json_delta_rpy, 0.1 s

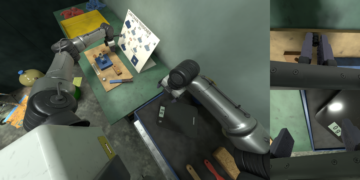R 442 78 200, 0 0 -100, 0 -100 0, 94. L 455 686 42, 0 0 -100, -25 -97 0, 13. Base. Camera 197 46 637, 25 31 -92, 78 -63 0

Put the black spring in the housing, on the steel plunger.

{"left": {"position": {"x": -2.1, "y": -1.3, "z": 11.5}, "grip": 0.11}}
